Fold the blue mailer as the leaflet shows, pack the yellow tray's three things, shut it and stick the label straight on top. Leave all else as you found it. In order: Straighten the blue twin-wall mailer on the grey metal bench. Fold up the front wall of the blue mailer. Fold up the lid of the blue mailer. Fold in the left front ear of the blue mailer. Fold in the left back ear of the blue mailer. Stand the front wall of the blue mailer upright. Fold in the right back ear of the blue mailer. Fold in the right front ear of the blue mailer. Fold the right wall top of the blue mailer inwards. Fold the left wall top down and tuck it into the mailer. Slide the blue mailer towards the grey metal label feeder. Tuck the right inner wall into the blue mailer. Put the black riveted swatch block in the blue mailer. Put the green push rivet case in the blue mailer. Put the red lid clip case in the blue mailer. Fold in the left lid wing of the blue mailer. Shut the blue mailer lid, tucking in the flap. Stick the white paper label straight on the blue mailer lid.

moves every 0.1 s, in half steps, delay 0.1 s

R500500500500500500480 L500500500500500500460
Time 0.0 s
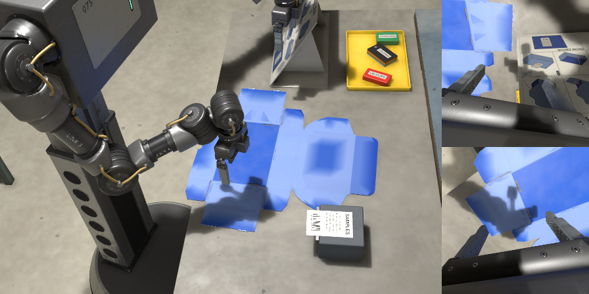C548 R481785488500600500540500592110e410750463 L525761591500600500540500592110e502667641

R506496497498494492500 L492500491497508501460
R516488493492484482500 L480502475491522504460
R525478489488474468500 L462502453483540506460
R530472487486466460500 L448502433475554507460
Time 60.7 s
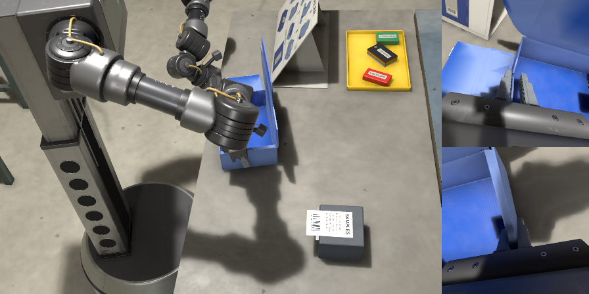C548 R489810510520598501508500400008e486710457 L485798572574567502508495400009e457746643

L483464555458508524500e431484636
L494484575451512529500e406474656
L502496589447514532500e400450659
L503500592447514532500e405430646
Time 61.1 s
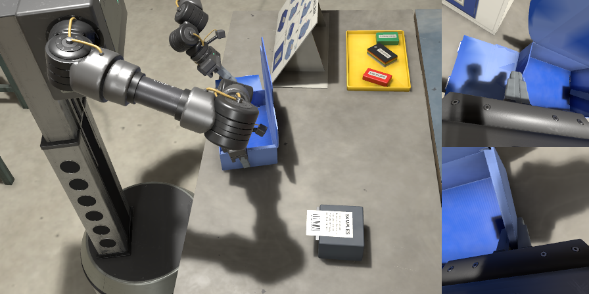C548 R488810510521598501508500400008e486710457 L482792582562576479505469405000e443746665

R501500498504500500500 L503504587450514531500e415420624
R499500497506500501500 L498516580455516527500e422432596
R499500497509500501500 L496526576459516520500e431446569
R500500500509500501500 L497534574462516518500e444460549
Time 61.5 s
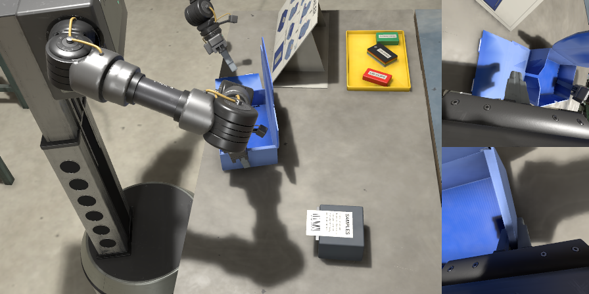C548 R489810510520598503508502400008e485710455 L482794599543575449505442419000e426733689

R501500498509500501500 L497538574463516516500
R501500498507500500500 L496542567466516515500
L495556545472514512500
L497562517480510507500
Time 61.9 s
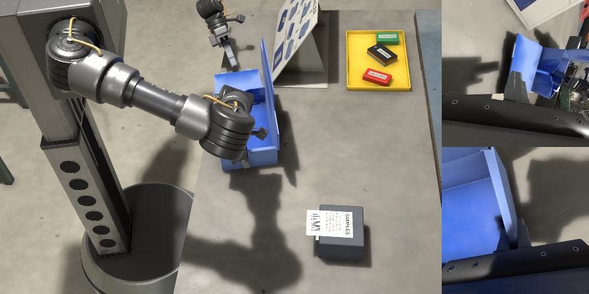C548 R489810510520598508508507401008e483710451 L482802612530564430504425434000e418727696

L500550477489504503500
L502530453
R500500500502500501500 L503512446
L503496458498500499500
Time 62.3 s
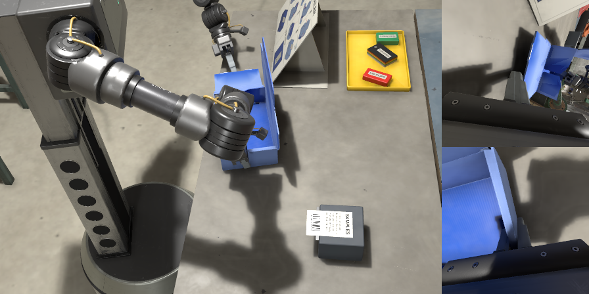C548 R489810510520598508508507401008e483710450 L482810608526560424504421439000e420733692

L502472469491500499500
L503446467482500499500
R498500508500500500500 L502422448475500499500
R498500508498500499500 L504416424470502499540
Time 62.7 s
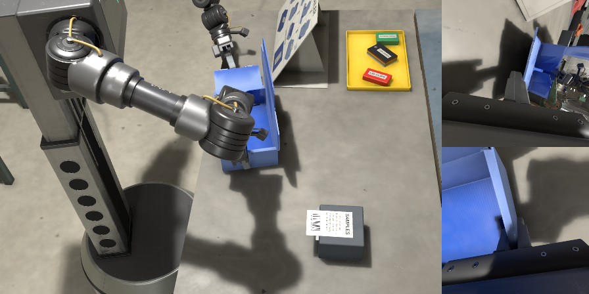C548 R489810509520598507508506400008e483710450 L482804602527554420504417445000e420734691

R499500509497500501500 L505438406469502498540
R499500513500498500500 L505472395467502497540
R500500504498500499500 L507506400467500497540
R499500502496500500500 L506520413471498497527
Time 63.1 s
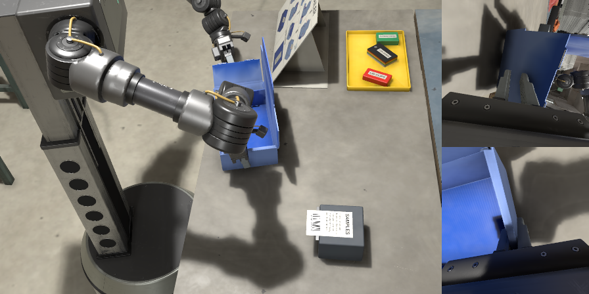C548 R489810510520598503508502400008e485710454 L483794585527537411503407463026e422739687

R500500504 L504518429
R500500504500500500500 L502508444503500499500
L503502458519500499500e530498485
L503498471530498501500
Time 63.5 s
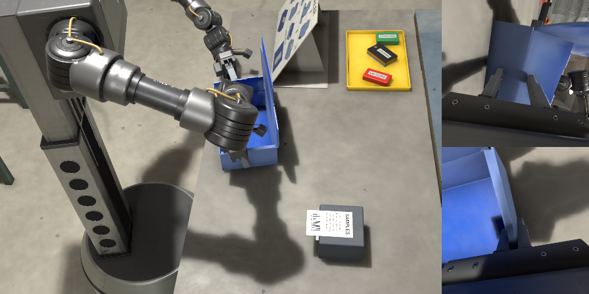C548 R489810510520598501508500400008e486710456 L484797573528530409502405469046e424749677

L504496477537496500500
L504496481543496502500
L505498487545498503500
L503500490545498503500
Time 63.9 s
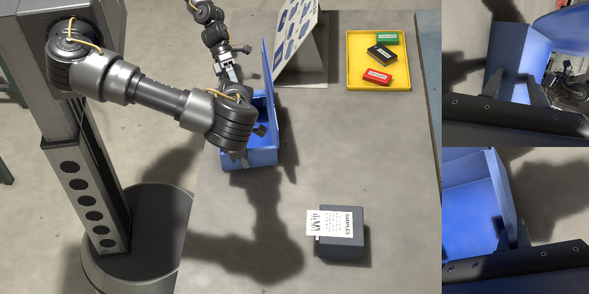C548 R489810509520598501507500400008e485710456 L485796569529551419504415448046e430746676

L505504491541498501500
L504506493541498501500
L504508493539498500500
L506508494539498500500
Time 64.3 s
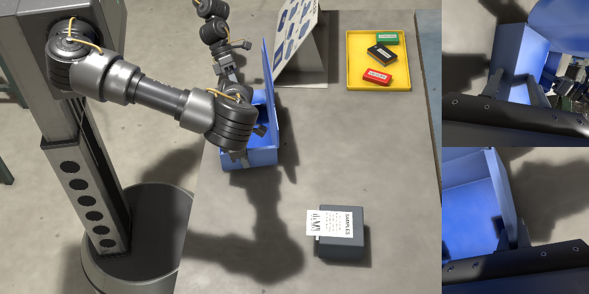C548 R489810510520598501507500400008e486710457 L486797568530571436505432427046e440742672

L506510494539498500500
L506510494539498500500
L506510494539498500500
L506510497540498498500
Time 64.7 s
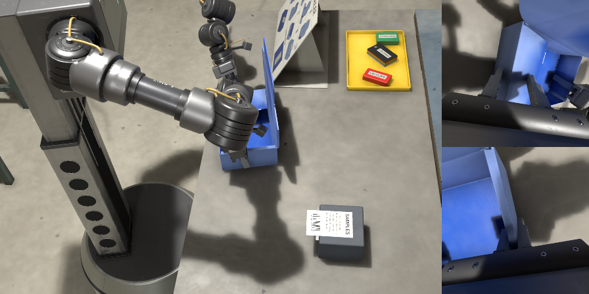C548 R489810510520598501507500400008e486710457 L486798567530585457506453412047e453739662

L506512497539498497500
L506512497539500497500e569460399
L506514497538500499500e571448393
L508514498538500499500e564440384
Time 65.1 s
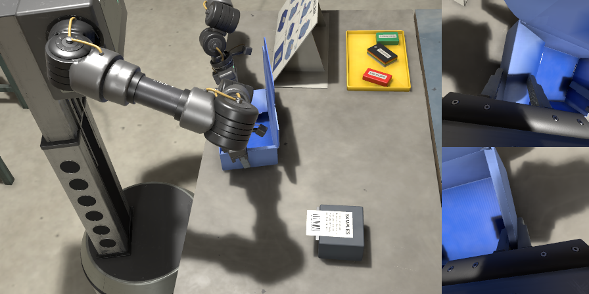C548 R489810510520598501507500400008e486710457 L487800567531593480506477403047e466733644

L505518499538498499500e552444385
L507524500536498498500e539446388
L504538500531500499500e523464403
L505546503522500499460e509482432
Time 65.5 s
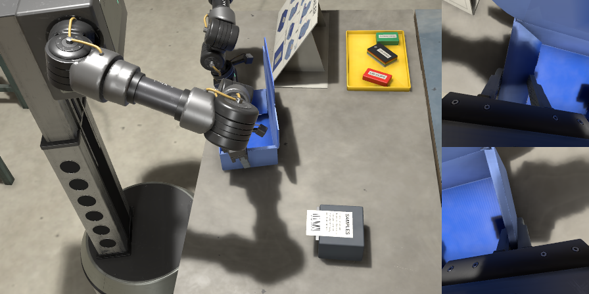C548 R489810510520598501507500400008e486710457 L487803566532595503507501400047e477722623

L502538508509500501490e503494471
L501524510500498500460e503492502
L499514509496500500490e504492516
L501512514494500499490e502492520
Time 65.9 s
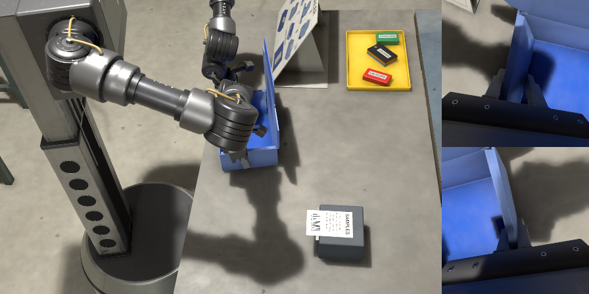C548 R489810509520598501507500400008e485710456 L488808568532594509507507400039e479719615

L501510514494500499490e504490521
L502512517497498501490e502492513
L501512514502498501490
R501500503
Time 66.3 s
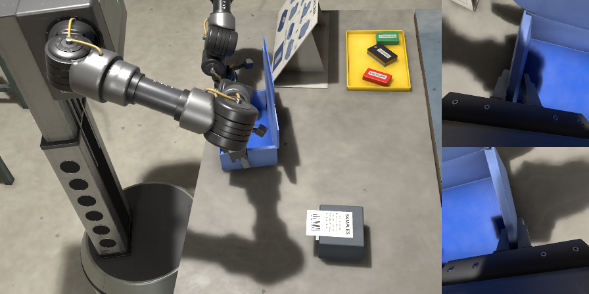C548 R489810510520598501507500400008e486710457 L487809569532595503507501400023e480716620

hold
L505510512506500497500
L512502511509500484495e505488464
L519496511512500475490e508480442
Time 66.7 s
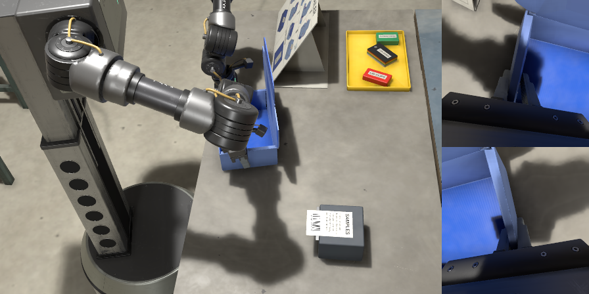C548 R489810510520598501507500400008e486710457 L487809570533594503506501400021e480716621

L522494510515500474490e506478430
L519494504516500479493e502486432
L517494503516500484494e498490435
L515496502515498486495e497494436
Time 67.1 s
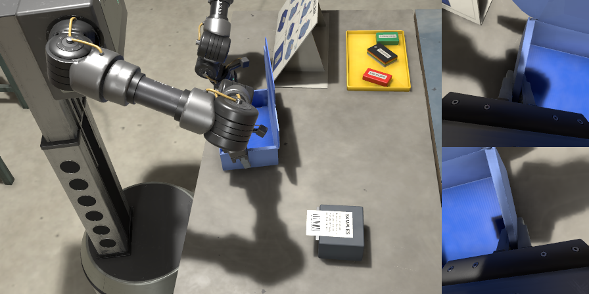C548 R489810509521598502506500400008e485710456 L490808571546589507506505400011e481712613

L514500503514498487495e498498448
L511502504512496491495
hold
hold
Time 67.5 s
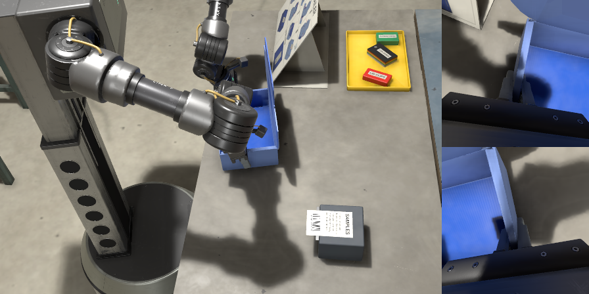C548 R489810509522598502506501400008e485710455 L491807571548587507505506400010e482710609

hold
L510506503513496494508
L510512503511496493500
L510520503509496492500
L508522502504496493500
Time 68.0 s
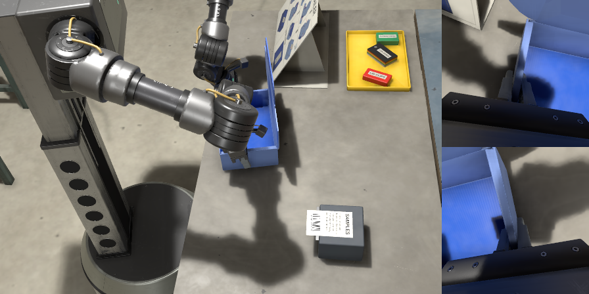C548 R489810509521598501506500400008e485710456 L491808571549587509505507400012e481711608

L508526502501496494510
L506528501503496495509
L507526504506496494500
L508528507509496492500
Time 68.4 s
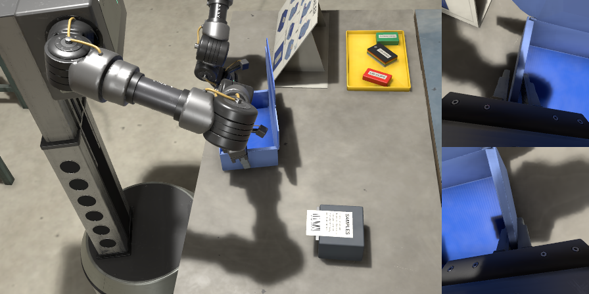C548 R489810509520598501506499400008e486710457 L491809571548588508505507400022e481712610

L508528507512496491500
L509530508513494489500
L510532506512494486500
L511530504509494484500
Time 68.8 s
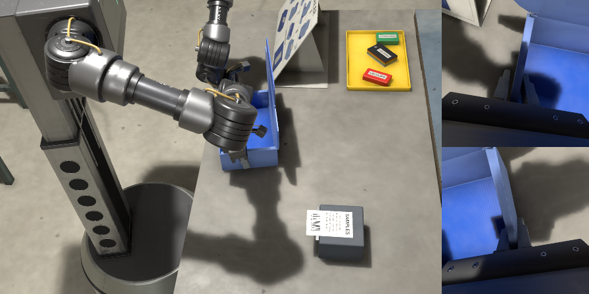C548 R489810509520598501506499400008e486710457 L490810572545588513504512401021e481712607

L511530504
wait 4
L511532504
L511534504
hold
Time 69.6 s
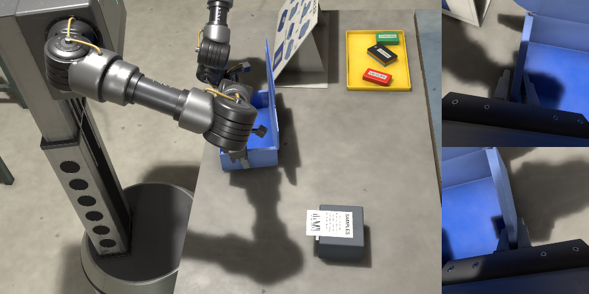C548 R489810509520598501506499400008e486710457 L490810572544589513503514401021e481712607

hold
hold
L510522503497492485497
L504510500490490490497
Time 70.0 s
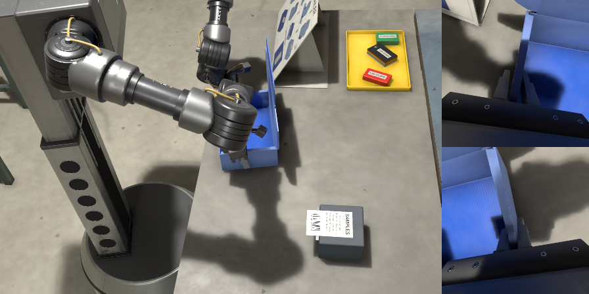C548 R489810509520598501506499400008e486710457 L490810572544589513502513401021e481712607

L503500499483490493500
L497492498484494500500
L489494498487494511500
L481502501492496523500
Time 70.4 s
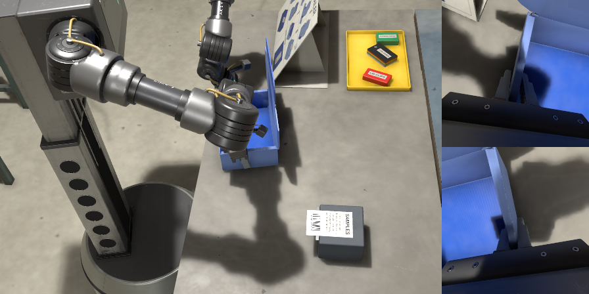C548 R489810510520598501507500400008e486710457 L490809571542591506506504400018e482711613

L475508499494498531500
L473508498495500532500
L482506499497500521500
hold
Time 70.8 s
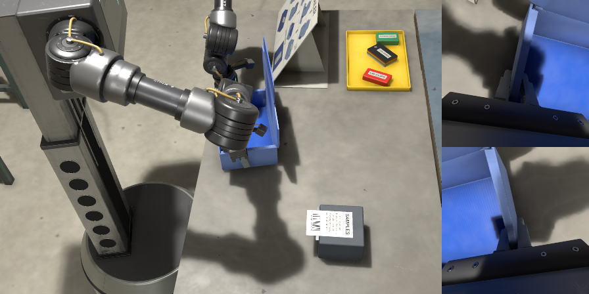C548 R489810510520598501508500400008e486710457 L485810570525597502507500400018e482710620

hold
L500500500500500500482
hold
hold
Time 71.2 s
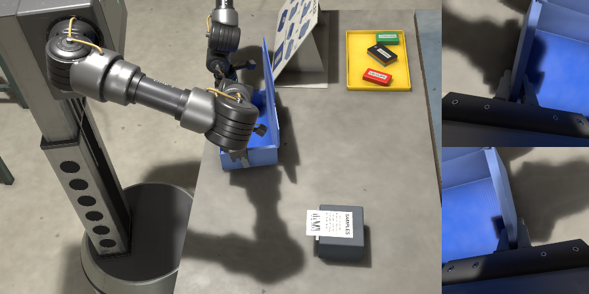C548 R489810510520598501508500400008e486710457 L484811570521598501507500400018e482710620

hold
hold
hold
R498488503 L499488497
R498476503 L499476497e506478497
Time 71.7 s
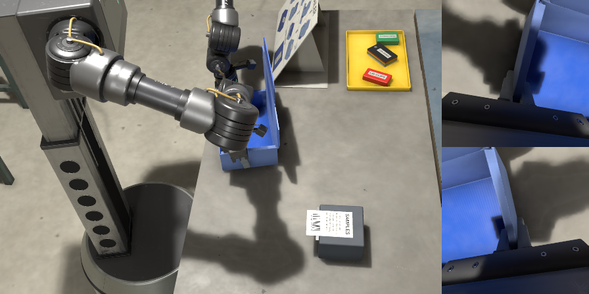C548 R489810510520598501508500400008e486710457 L485811571521598502507500400009e482710620

R501466503e510470503 L499466497
R501468503 L499468497
R499480502 L499478497
R498492503
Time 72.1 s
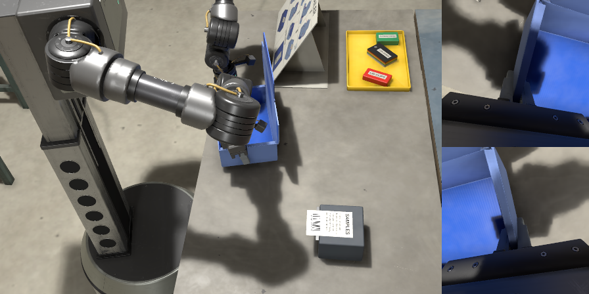C548 R489805510521598501508499400008e487706457 L484805571521598502507500400009e483706620

hold
hold
B501500497
B505500488
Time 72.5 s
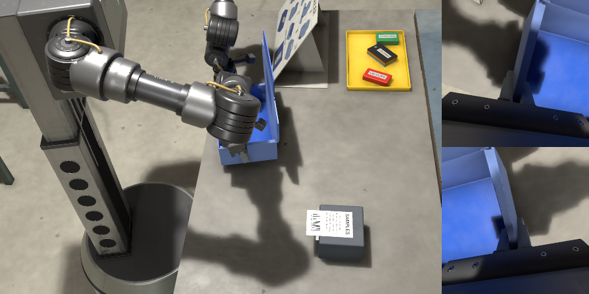C548 R489804510520598501507500400008e487705457 L484804571521598502507500400009e483705620

B510500474
R503500499 L503500495 B516499460
R504502498 B521499448
L502500492 B525499439
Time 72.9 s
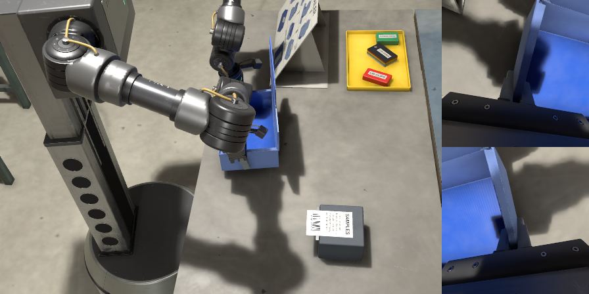C548 R489804501521598499499499400008e485705450 L490804562521598500499500400009e491705614

B528498432
R497500501 B531498424
L499498495 B532498421
B532498421
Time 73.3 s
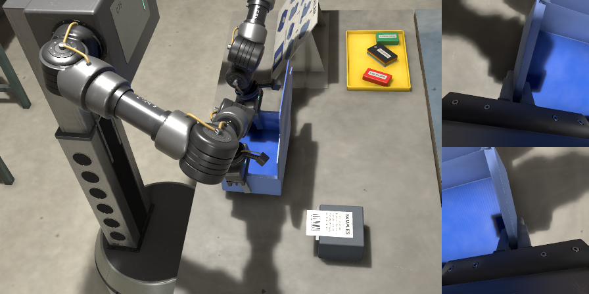C548 R489804479520598495479500402008e475705431 L502804539521598496479500402009e512705590

B532498422
B531498424
B528498432
R500498504 L498498499 B524498440
